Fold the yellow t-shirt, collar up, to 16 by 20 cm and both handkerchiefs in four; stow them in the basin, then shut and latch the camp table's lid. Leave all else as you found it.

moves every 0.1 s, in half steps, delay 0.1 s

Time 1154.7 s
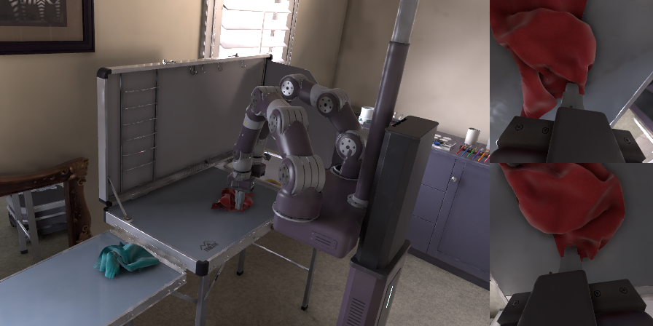C522 R526694655497600495413499550000e555577636 L518695620504600504590499457000e528579581

hold
R501500497 L501502497
R501504497 L501504497
R501504497 L501504497
R501504497 L502502499
R501504497 L502504499
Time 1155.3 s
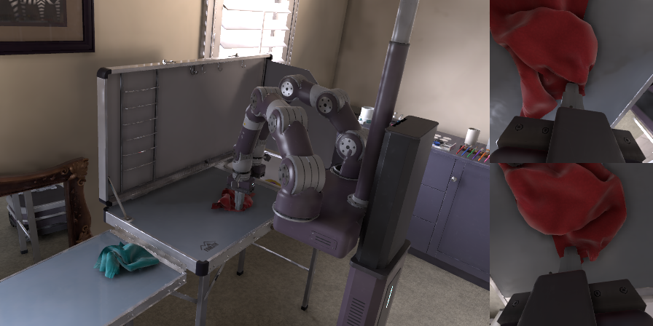C522 R526695655497600495413500550000e555577636 L518696620504600504590499457000e528579582

hold
hold
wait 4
R501502497 L499500498
L498502497
R503504498 L494504487
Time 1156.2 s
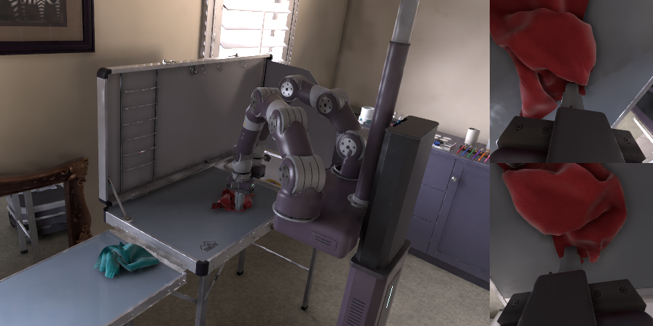C522 R526695655497600496414499550000e555578636 L518697620504600505590499457000e528580582

R507504495 L490504478
R508504494 L486504473
R509504496 L485504471
R511504495 L485506471
R511504495 L488506472
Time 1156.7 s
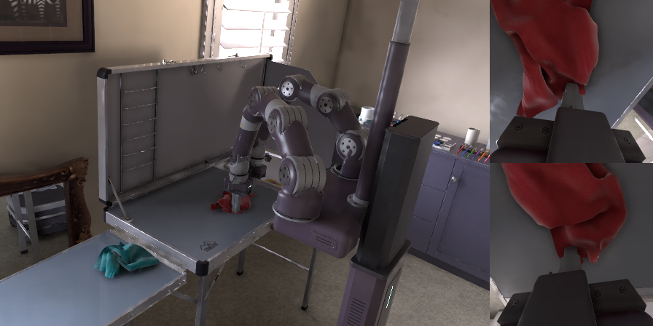C522 R527695655496600496414499550000e555577636 L515697615504600505590499457000e525578579

R510504493 L487506470
R510504493 L487504470
R510504493 L487506470
R511504495 L485506471
R511504495 L487506470
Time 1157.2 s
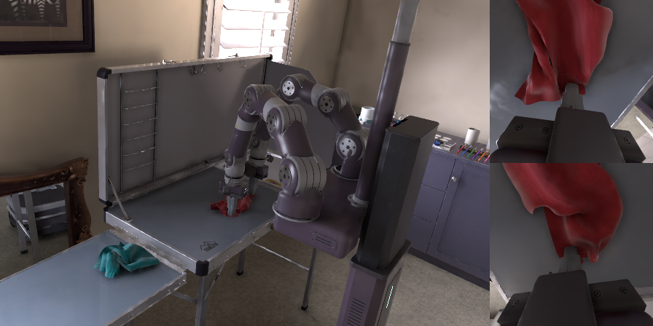C522 R529695654496600496413499550000e556576636 L511697608503600505590499457000e522577576

R510504493 L487506470
R510504493 L487506470
R510504493 L488506472
R508504494 L488506472
R509504496 L486506473
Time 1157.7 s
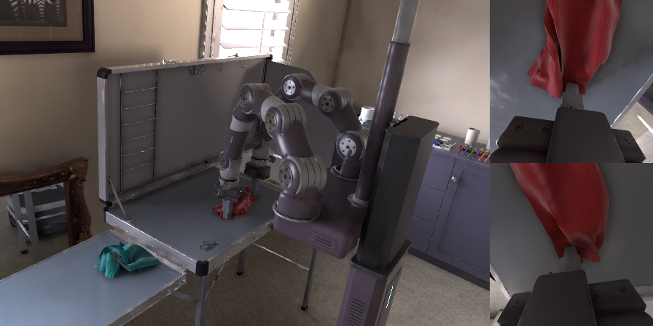C522 R531695654496600496414499550000e557576636 L507697602503600505590499457000e518576573

L492506481
R505504497
hold
hold
hold
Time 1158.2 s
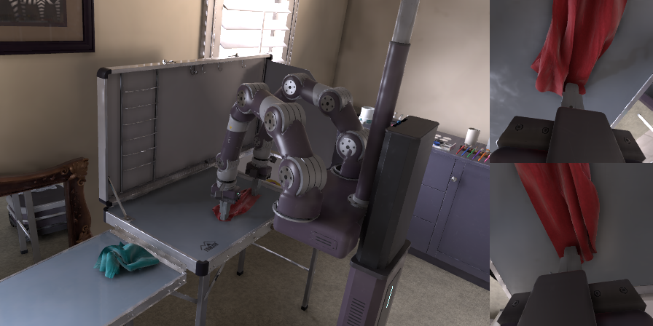C522 R532695653496600496413499550000e557576637 L505697599503600505591499458000e517575572

hold
hold
R502482496499500498512 L503482493498500501512
R502460496499502498540 L503458493497502499540
R499436498501504497532 L497432499498506501540
R495422496502506496536 L494420502497512502540
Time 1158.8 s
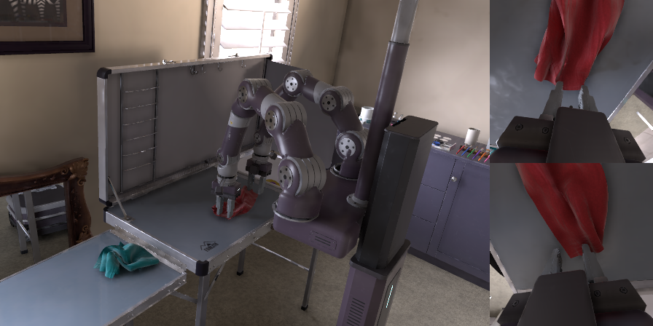C522 R532687653497600496414500551041e559570634 L505689599503600504590499456040e519569569

R486420490504508495500 L482418510495516503535
R478428486504508495522 L473428516493518505525
R475442488505508497500 L469442522495516503500
R479458488503506498500 L472460519497514502500
R487478492 L484478511
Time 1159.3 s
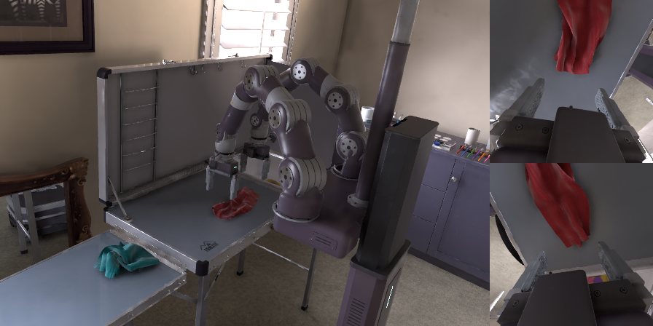C522 R527670651500600500418500557093e562559626 L499672604500600500582500443094e521560565

R497492495499502498500
hold
hold
R502500499
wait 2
L502500499
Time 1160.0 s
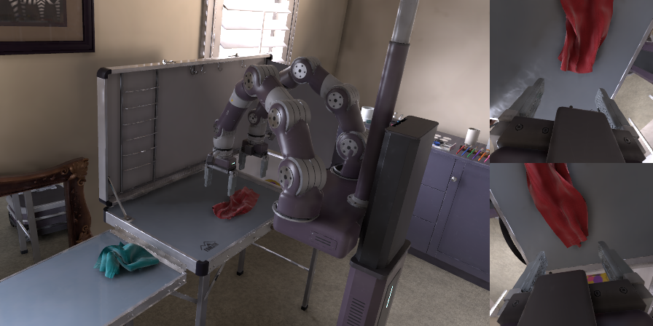C522 R527670650501600499419501558093e562559626 L498671604500600499582500443094e521560565

hold
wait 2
R504512499501492502487 L511510498500500500487
R507526500501482502463 L520524501500500500463
R510542500500474500500 L527544503
R508554502501468502482 L529558504500500500482
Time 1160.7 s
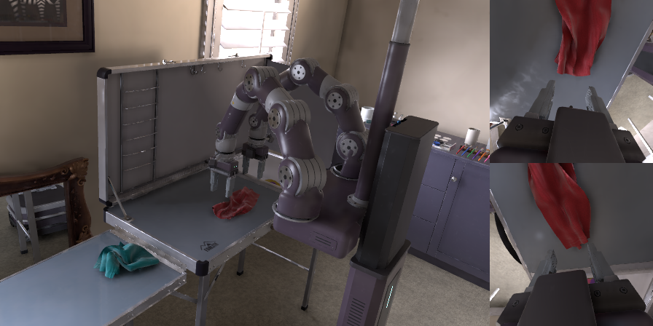C522 R528675651501600499412501548056e560562628 L502677605500600499582500442057e522563568

R507568503501468502500 L528568502
R507570503501472502500 L524572503
R506564501501482502500 L518564502503500501500
R504552499501490502500 L512552499
R502528499 L506528498
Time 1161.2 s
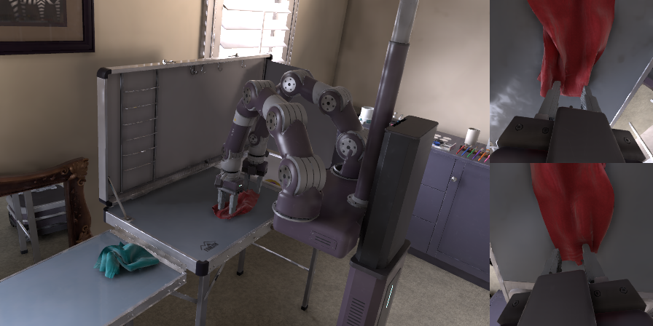C522 R529693652500600500404500528040e555574633 L507694606500600499582499442039e522575576

L503508498501500502497
hold
hold
hold
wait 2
L501498497500500500503
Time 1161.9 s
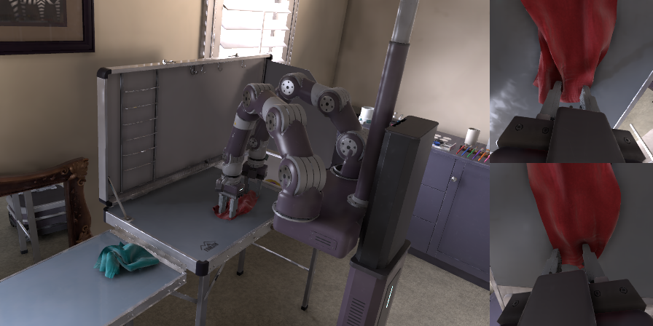C522 R529694652500600500404500528040e555575633 L508696606500600500582500442037e522576576

hold
L502498499500500500497
hold
hold
hold
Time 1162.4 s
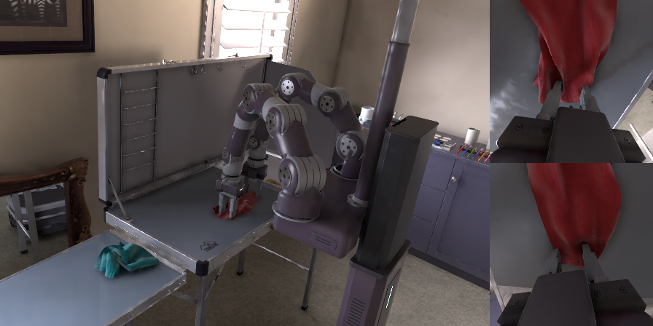C522 R529694652500600500404500528040e555575633 L508696606500600500582500442037e522576576

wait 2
L501500497502500499503
R501500497 L501502497
R501504497 L501504497500500500500
R501504497 L499504498500500500497
R502504499 L500504500
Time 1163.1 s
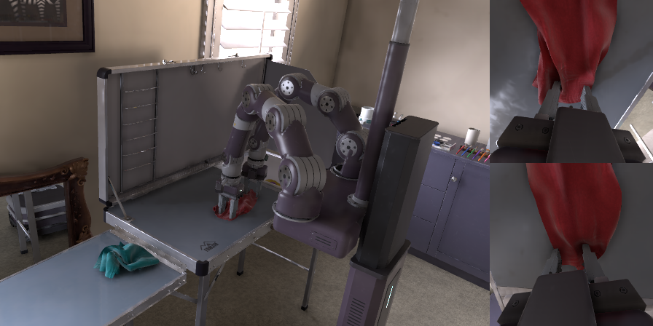C522 R529695652500600500404500528040e554576633 L507697605500600500582500442040e521577576

R502504499 L502504499
R502506499 L502504499500500500509
hold
R502504499499500498497
hold
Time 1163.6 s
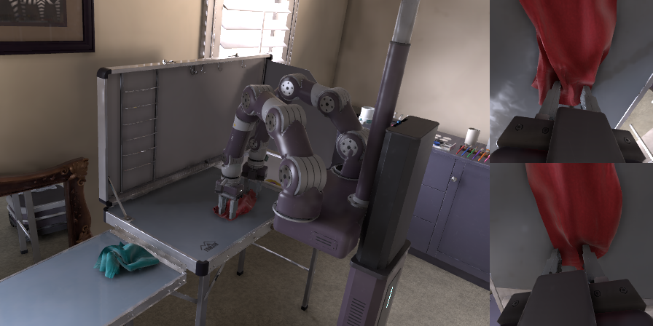C522 R529695652499600500404499528037e554576633 L508697605500600500582499442039e521577576

hold
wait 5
R502504499502500499490 L499502498501500502490
R502504499502500499490
R503504498499500498490 L502504499
hold
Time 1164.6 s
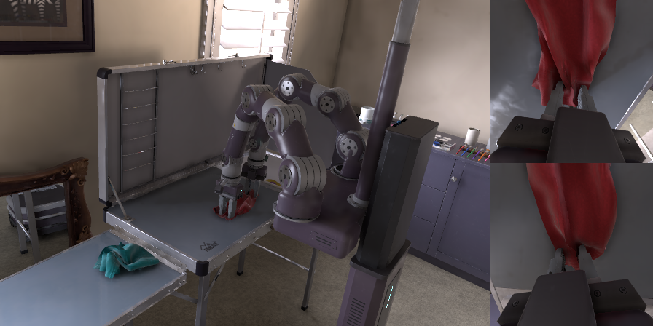C522 R528695652499600500404499528026e554576633 L507697605500600500582500442029e521577576

R503504498501500497492 L502502499500500500490
hold
hold
R503506498 L500504500
R503506498500500500491 L500504500501500502491
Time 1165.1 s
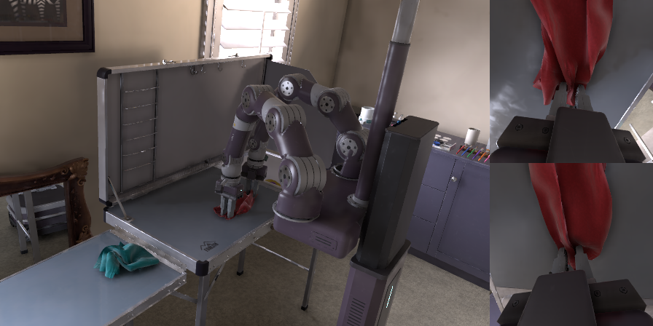C522 R528695652500600501404499528017e554576633 L508697605500600499582499442019e521577576

R503504498
L501502497500500500497
hold
R503504498499500498494 L499504498500500500495
R503504498499500498494
